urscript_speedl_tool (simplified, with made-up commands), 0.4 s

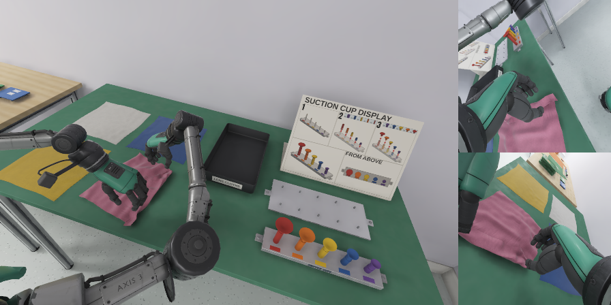R -172 549 531, 0 100 0, -93 0 38, 35, tips 15 22 125, 21 71 126, 4 72 125, -13 72 122, -28 74 109. L -225 547 361, 0 100 1, -98 0 20, 34, tips 15 -22 124, 21 -72 125, 4 -71 125, -12 -72 121, -27 -74 109. Base. Camera 619, 8 67 74, 99 -11 0

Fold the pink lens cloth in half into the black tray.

right: speedl(in_tool([-0.001, 0.046, -0.003, 0.00, 0.00, 0.59]), a=5)
right: rq_move(162)
right: set_thumb([0.000, 0.000, 0.000])
right: set_index([0.000, 0.000, 0.000])
right: set_middle([0.000, 0.000, 0.000])
right: set_ring([0.000, 0.000, 0.000])
right: set_little([0.000, 0.000, 0.000])
left: speedl(in_tool([-0.023, 0.056, -0.002, -0.01, 0.00, -0.49]), a=5)
left: rq_move(163)
left: set_thumb([0.000, 0.000, 0.000])
left: set_index([0.000, 0.000, 0.000])
left: set_middle([0.000, 0.000, 0.000])
left: set_ring([0.000, 0.000, 0.000])
left: set_little([0.000, 0.000, 0.000])
set_base([0.000, 0.000, 0.000])
